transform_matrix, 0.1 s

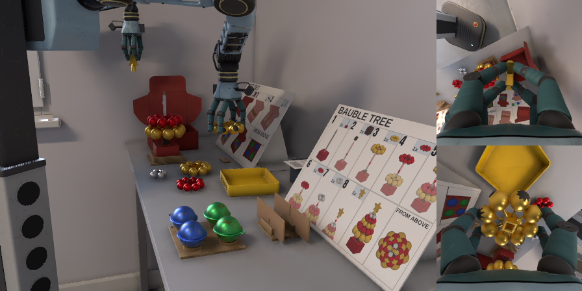R 404 -345 936, 0 0 -100, -99 14 0, 97, tips 19 -56 131, 19 57 132, -19 57 131, -19 -56 132. L 544 157 1130, -1 0 -100, 92 39 -1, 5, tips 19 12 130, 19 -9 130, -19 -11 130, -19 10 130. Base. Camera -596 -904 1168, 83 49 -25, 51 -86 0
right matrix: -0.142 -0.990 -0.003 0.404 -0.990 0.142 0.005 -0.345 -0.004 0.004 -1.000 0.936; gripper: 0.097; thumb: 0.019 -0.056 0.131; index: 0.019 0.057 0.132; middle: -0.019 0.057 0.131; ring: -0.019 -0.056 0.132
left matrix: -0.392 0.920 -0.006 0.544 0.920 0.392 0.000 0.157 0.002 -0.006 -1.000 1.130; gripper: 0.005; thumb: 0.019 0.012 0.130; index: 0.019 -0.009 0.130; middle: -0.019 -0.011 0.130; ring: -0.019 0.010 0.130
base: 0.000 0.000 0.000

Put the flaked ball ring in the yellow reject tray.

right matrix: -0.119 -0.993 0.000 0.391 -0.993 0.119 0.001 -0.396 -0.001 0.000 -1.000 0.897; gripper: 0.082; thumb: 0.019 -0.042 0.133; index: 0.019 0.035 0.134; middle: -0.019 0.034 0.134; ring: -0.019 -0.035 0.134
left matrix: -0.392 0.920 -0.006 0.544 0.920 0.392 -0.001 0.157 0.002 -0.006 -1.000 1.130; gripper: 0.000; thumb: 0.019 -0.012 0.117; index: 0.019 0.028 0.101; middle: -0.019 0.029 0.098; ring: -0.019 -0.028 0.101
